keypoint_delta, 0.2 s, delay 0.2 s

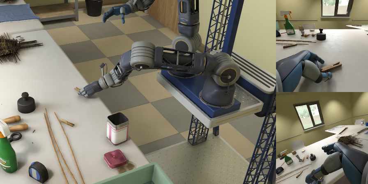R -77 657 1621, -26 42 -87, -96 -2 28, 81, tips 13 -10 103, 18 89 104, 3 90 105, -11 90 102. L -217 1008 1502, -57 67 48, 64 0 77, 21, tips 13 -16 104, 13 -63 105, 5 -37 63, -9 -34 56. Camera 1022, 4 55 83, 100 -6 0

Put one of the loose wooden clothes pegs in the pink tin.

R500500500500500500500500500 L500504500497500496502500503t500500500i500500500m500501500r500501500
